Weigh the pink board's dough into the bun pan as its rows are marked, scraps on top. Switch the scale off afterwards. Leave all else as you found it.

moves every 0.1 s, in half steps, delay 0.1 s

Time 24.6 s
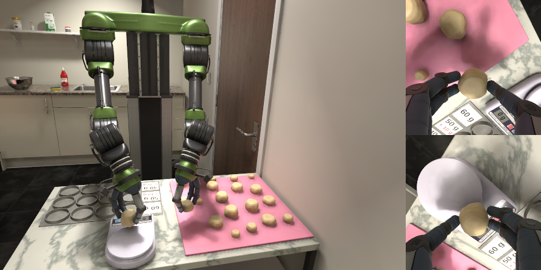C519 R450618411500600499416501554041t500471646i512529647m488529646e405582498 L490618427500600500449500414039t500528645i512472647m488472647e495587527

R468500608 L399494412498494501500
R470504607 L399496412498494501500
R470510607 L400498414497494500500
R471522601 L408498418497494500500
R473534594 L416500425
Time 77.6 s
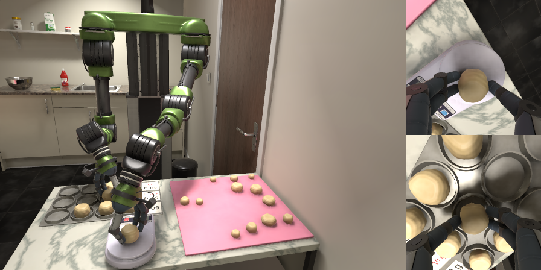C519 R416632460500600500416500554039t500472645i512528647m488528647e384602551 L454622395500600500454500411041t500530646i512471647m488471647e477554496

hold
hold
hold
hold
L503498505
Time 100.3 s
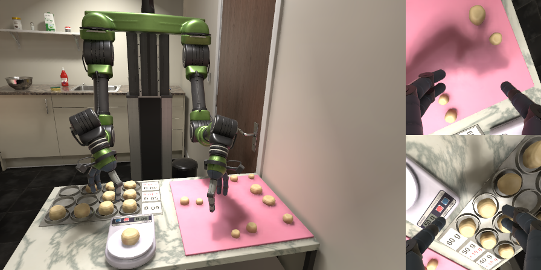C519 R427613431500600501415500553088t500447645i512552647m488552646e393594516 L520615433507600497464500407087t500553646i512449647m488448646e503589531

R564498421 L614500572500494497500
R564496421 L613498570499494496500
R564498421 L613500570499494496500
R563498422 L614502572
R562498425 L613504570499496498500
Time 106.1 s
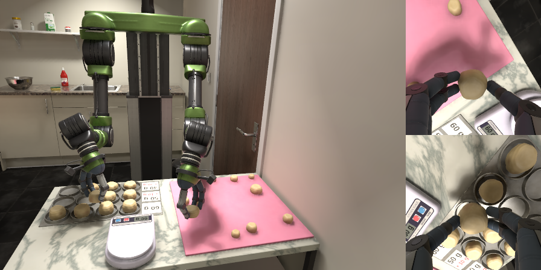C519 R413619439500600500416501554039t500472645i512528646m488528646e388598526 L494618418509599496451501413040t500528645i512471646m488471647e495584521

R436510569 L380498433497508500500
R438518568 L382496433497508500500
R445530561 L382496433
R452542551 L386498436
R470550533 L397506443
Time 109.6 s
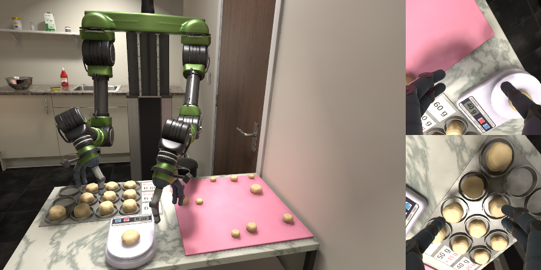C519 R409615443500600500416500554088t500447645i512552646m488552647e386599531 L481615417507600495454499411087t500553645i512448647m488448646e488580517

R562488439 L608498591502488503500
R564490438 L608498591504486502500
R564494438 L608500591504486502500
R562496439 L608500591504486502500
R562496439 L608500591502488503500
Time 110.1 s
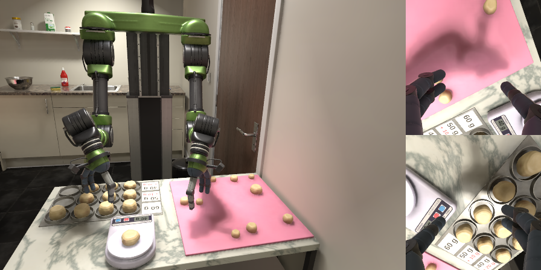C519 R422613430500600500416500554088t500447645i512552646m488552647e391595517 L504615435505600497463499407087t500553645i512448647m488448646e497590532

R562496439 L606498589502488503500
R562498439 L606498589502488503500
R562498439 L606498589502488503500
R562498439 L606498589502488503500
R561498438499498498500 L605500590502486503500
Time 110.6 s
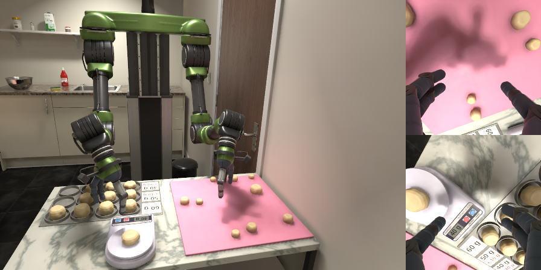C519 R435613416500600500416499554088t500447645i512552646m488552647e397588505 L527615453502600499471499404087t500553645i512448647m488448646e503595544

R561498438 L605500590502488503500
R560498439 L605502590501490502500
R559498441 L605504590
R554498448 L600514586
R546500453 L592524579
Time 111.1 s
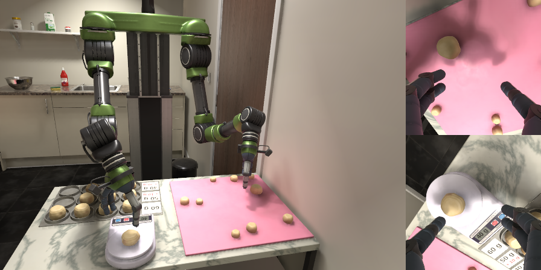C519 R448613403500600500415500553088t500447645i512552646m488552647e405578493 L549616472500600499478499402087t500553645i512448647m488448646e508597552

R535504463 L569538559
R527508472 L543546541
R516506484 L519536521
hold
hold
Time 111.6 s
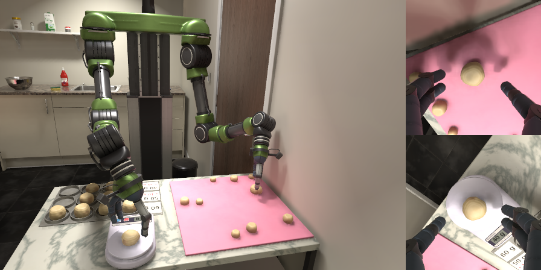C519 R455614396500600500415500553088t500447645i512552646m488552647e409569486 L561623481500600500478500402087t500553645i512448647m488448646e510598558

hold
L498498501
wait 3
R496498501 L497498500
hold
R496498501
hold
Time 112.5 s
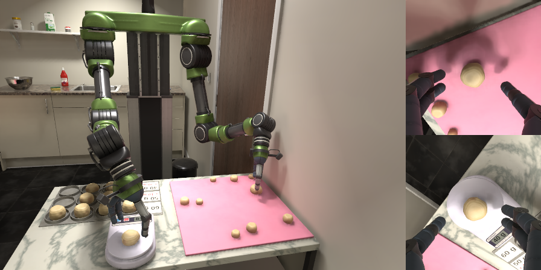C519 R455615396500600500415500553088t500447645i512552646m488552647e409569486 L561623481500600500478500402087t500553645i512448647m488448646e509598558

hold
R497522502t500508500i500491500m500492500 L497522502t500491500i500508500m500509500
R495544503t500512500i500487500m500488500 L498542501501500502500t500488500i500512500m500513500
R495554503t500512500i500488500m500488500 L497552502t500488500i500512500m500513500
R497546502t500512500i500488500m500488500 L498544501t500488500i500512500m500512500
R498528501t500512500i500488500m500488500 L497528502t500488500i500512500m500512500
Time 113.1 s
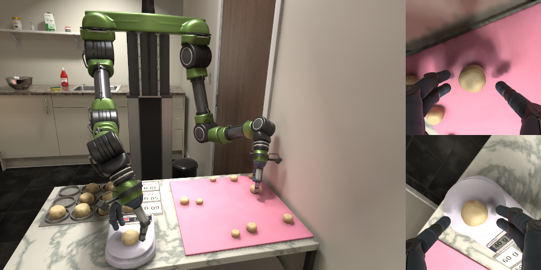C519 R455620396500600500415500553068t500457646i512541646m488543647e409570486 L561629481500600500478500402067t500543645i512458647m488459646e509598559

Rt500512500i500488500m500488500 L498514501t500488500i500512500m500512500
Rt500508500i500494500m500493500 Lt500499500i500501500m500501500
Rt500502500i500499500m500498500 Lt500498500i500502500m500501500
Rt500503500i500497500m500497500 Lt500498500i500502500m500502500
Ri500499500m500498500
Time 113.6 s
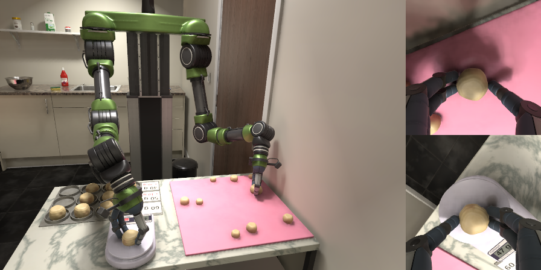C519 R455624396500600500415500553043t500470646i512530647m488530647e409570486 L561633481499600500478500402047t500532646i512468647m488468646e508599559

hold
Ri500498500m500498500
R496490505 L498486501t500498500m500502500
R491478509t500502500 L498464501i500502500
R479472519t500502499m500498499 L484440491
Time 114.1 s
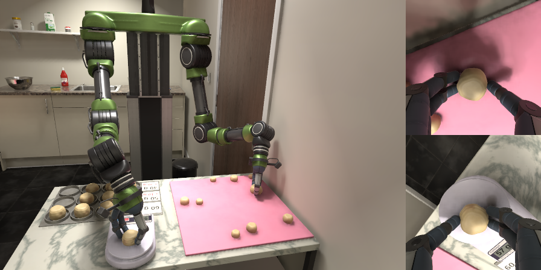C519 R455624396500600500415500553040t500471646i512528647m488529647e409570486 L561632481499600500478500402042t500530646i512470647m488471647e508599559

R459474536500502500500t500503499 L460424472t500498499
R442482553 L433428449500502500500i500502499m500502499
R428490565m500498500 L413444432500506500500
R422494570500502500500 L402464422500508500500m500502500
R417498573501504502500 L397482419500508500500m500502500
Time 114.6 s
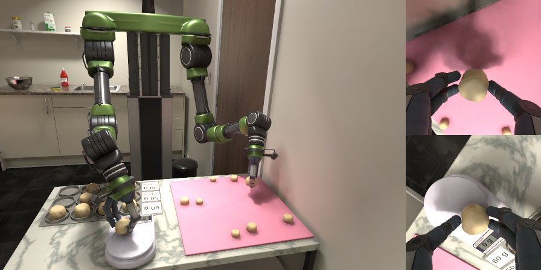C519 R447619403500600499416500554039t500472645i512528647m488528646e404579494 L552620474500600500477500403040t500528645i512472646m488472646e508598555

R418498575 L395490417500508500500
R417498577501504502500 L395496417500510500500
R419498576 L393498417498510501500
R418500575502504499500 L393498417497510500500
R418500575 L393498417497508500500
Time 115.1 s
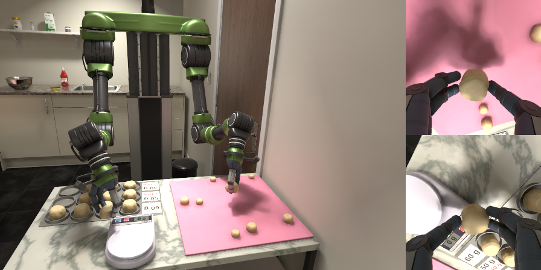C519 R430619419500600499417500556038t500472645i512528647m488528647e395590509 L531618456500600501471501404039t500529645i512472646m488472646e505596546

R416500576 L395498417498508501500
R418498575501504502500 L395498417498510501500
R419498576 L395496417498510501500
R419498576501504502500 L395498417500510500500
R419500576 L395498417500510500500
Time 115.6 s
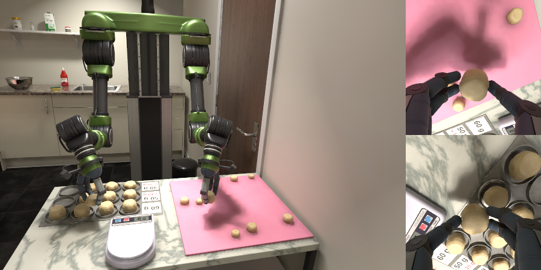C519 R413619434500600500419500558038t500472645i512528647m488528647e388597524 L508618439500600500464500407039t500529645i512472646m488472646e500592535

R418500575500504500500 L395498417497508500500
R418500575 L395498417497508500500
R419498576 L395498417498508501500
R421498575501502502500 L395496417498510501500
R421500575 L397496419498510501500
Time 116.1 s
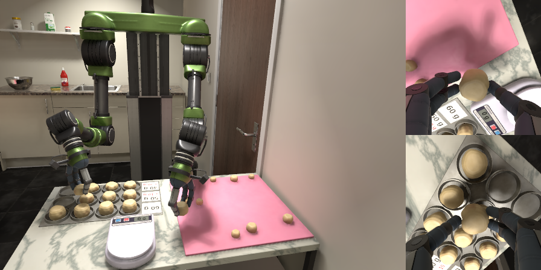C519 R395619450500600499420501560038t500472645i512528647m488528647e384601539 L486618421500600501458501409039t500529645i512472646m488472646e492583520

R421504575501502502500 L397496419
R422514574 L402498422
R426526572 L407498426
R438540558 L418502435
R460552540 L432508445
